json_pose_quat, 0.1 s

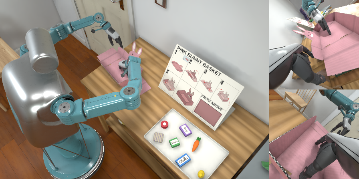R 552 -38 11, 1 0 -100, 1 100 0, 73, tips 16 -13 123, 15 106 124, 6 44 75. L 641 185 30, 3 -16 -99, -30 94 -16, 48, tips 15 -4 124, 15 -90 124, 6 -44 75. Base. Camera 109 -930 1268, 27 49 -83, 80 -59 -8
{"right": {"position": [0.552, -0.038, 0.011], "rotation": [0.003, 0.007, 1.000, 0.001], "gripper": 0.073, "thumb": [0.016, -0.013, 0.123], "index": [0.015, 0.106, 0.124], "middle": [0.006, 0.044, 0.075]}, "left": {"position": [0.641, 0.185, 0.030], "rotation": [0.003, -0.153, 0.985, -0.083], "gripper": 0.048, "thumb": [0.015, -0.004, 0.124], "index": [0.015, -0.090, 0.124], "middle": [0.006, -0.044, 0.075]}, "base": [0.000, 0.000, 0.000]}

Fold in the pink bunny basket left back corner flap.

{"right": {"position": [0.552, -0.040, 0.002], "rotation": [0.002, 0.007, 1.000, -0.001], "gripper": 0.072, "thumb": [0.015, -0.012, 0.123], "index": [0.016, 0.106, 0.124], "middle": [0.006, 0.044, 0.074]}, "left": {"position": [0.620, 0.184, 0.030], "rotation": [0.004, -0.154, 0.985, -0.082], "thumb": [0.015, -0.003, 0.123]}}
